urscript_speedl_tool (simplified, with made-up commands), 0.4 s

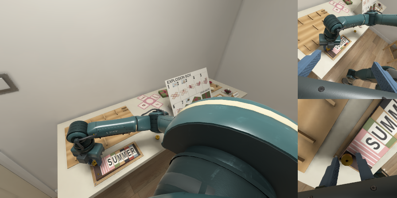R -245 531 260, 0 100 0, 99 0 -14, 36. L -280 233 66, 46 61 65, 87 -14 -48, 110. Base. Camera 570, 0 57 82, 100 0 0

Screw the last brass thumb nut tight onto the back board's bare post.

right: speedl(in_tool([0.045, 0.062, -0.067, 0.00, 0.00, -0.59]), a=5)
right: rq_move(155)
left: speedl(in_tool([0.000, 0.000, 0.000, 0.00, 0.00, 0.00]), a=5)
left: rq_move(0)
set_base([0.000, 0.000, 0.000])
